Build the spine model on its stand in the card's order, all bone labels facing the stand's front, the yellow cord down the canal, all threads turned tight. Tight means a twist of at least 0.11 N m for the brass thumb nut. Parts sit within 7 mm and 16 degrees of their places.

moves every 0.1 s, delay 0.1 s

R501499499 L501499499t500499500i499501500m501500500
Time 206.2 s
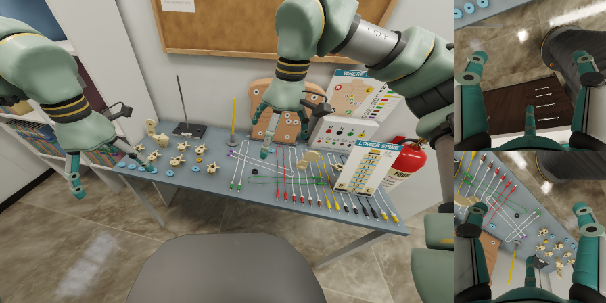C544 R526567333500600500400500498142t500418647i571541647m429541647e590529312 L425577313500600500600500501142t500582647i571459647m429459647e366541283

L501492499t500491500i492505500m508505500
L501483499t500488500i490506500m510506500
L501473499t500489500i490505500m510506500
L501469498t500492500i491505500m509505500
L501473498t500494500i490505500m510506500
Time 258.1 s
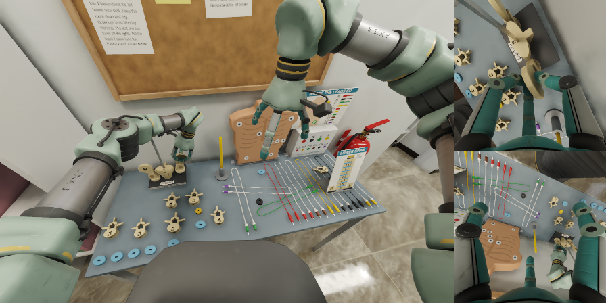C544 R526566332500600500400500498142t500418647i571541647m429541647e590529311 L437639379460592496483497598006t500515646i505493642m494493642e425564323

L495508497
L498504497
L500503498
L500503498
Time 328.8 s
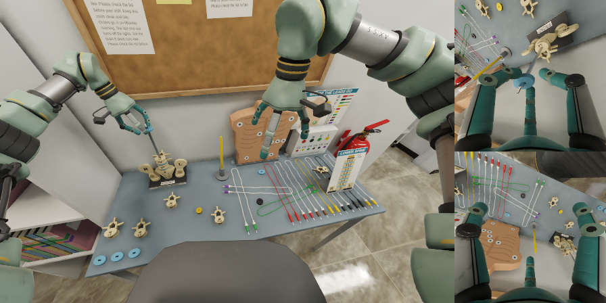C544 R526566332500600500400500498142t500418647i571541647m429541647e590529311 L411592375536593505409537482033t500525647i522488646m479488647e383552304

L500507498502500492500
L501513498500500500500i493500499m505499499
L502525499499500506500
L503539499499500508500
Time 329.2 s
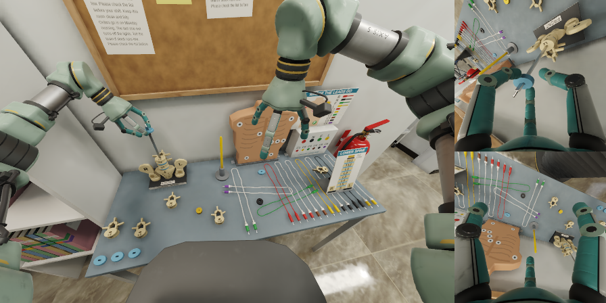C544 R526566332500600500400500498142t500418647i571541647m429541647e590529311 L411595375545589507412545483034t500525647i522487647m479487646e380557302

L503554499499500506500
L502563498
L501569498
L501568498
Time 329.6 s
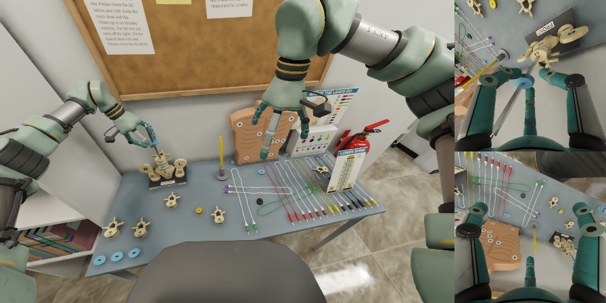C544 R526566332500600500400500498142t500418647i571541647m429541647e590529311 L411612375539592506410540483034t500525647i522487647m479487647e381563302

L501557498
L502542498
L502523498
Li493501498
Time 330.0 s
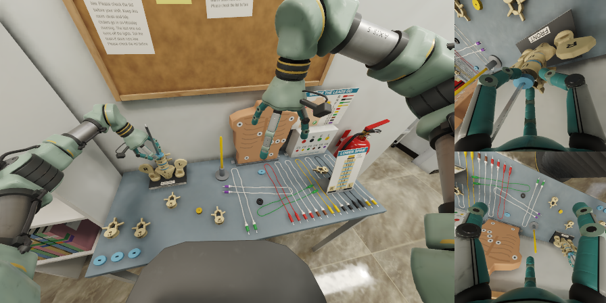C544 R526567332500600500400500498142t500418647i571541647m429541647e590529311 L411630375539592505410540483034t500525647i521487647m478487647e382574301

hold
L501500499
hold
hold
Li494501497m506501498
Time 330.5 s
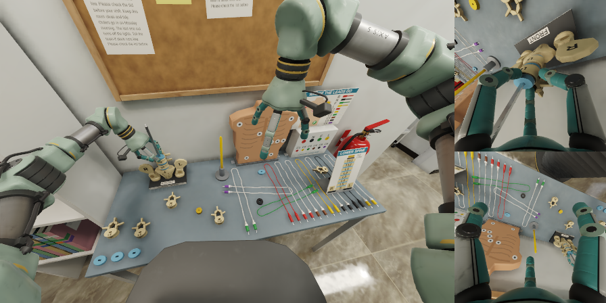C544 R526566332500600500400500498142t500418647i571541647m429541647e590529311 L411632375539592506410540483034t500525647i521488647m478487647e382575301

Lt500508500i501496498m498497499
Lt500515500i510491498m489492499
Li512490499m487490499
Li512492500m488493500
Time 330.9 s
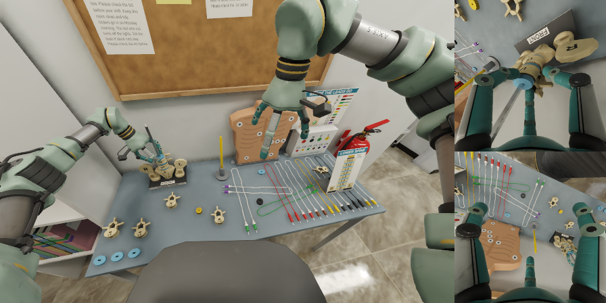C544 R526567332500600500400500498142t500418647i571541647m429541647e590529311 L411632375539592506410540483049t500535647i526483645m474483646e382575301

Li507498501m494498501
hold
Li501502501
Lm500501500
L495494497
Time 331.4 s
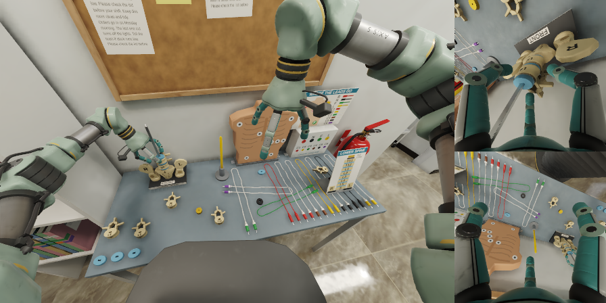C544 R526566332500600500400500498142t500418647i571541647m429541647e590529311 L411632375539592506410540483065t500540647i535479646m465479647e382575301

L484487496
L479482485500500502500
L483482466500500506500
L494490447500503511500
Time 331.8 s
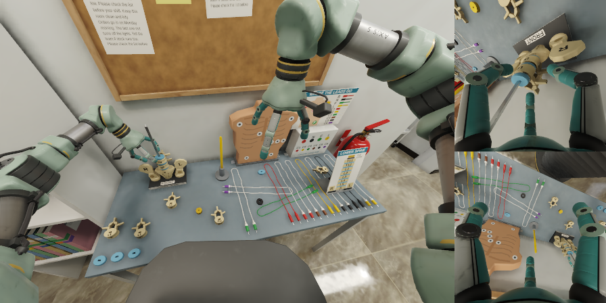C544 R526567332500600500400500498142t500418647i571541647m429541647e590529311 L407629373538592506409539483065t500540647i535480646m465480647e380574300

L505502433500508517500
L511513426500514521500
L513522423500520524500
L511528422500523523500
